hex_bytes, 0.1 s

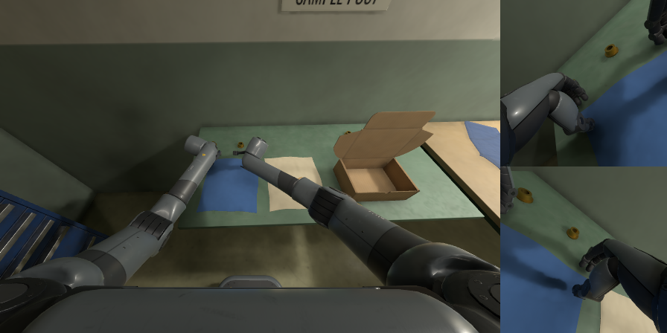R 11 666 572, -2 100 1, 3 -1 100, 40, tips 17 19 123, 26 75 125, 6 75 125, -15 75 121. L -195 665 574, 0 100 0, -4 0 -100, 40, tips 17 -19 123, 26 -75 125, 6 -75 124, -15 -76 121. Base. Head 0 52. Camera 691, 0 79 61, 100 0 0

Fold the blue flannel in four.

7FD7F581280080080096980080080080080080080080080080080080080C7FF80880080080096D800800800800800800800800800800800800800800800800800
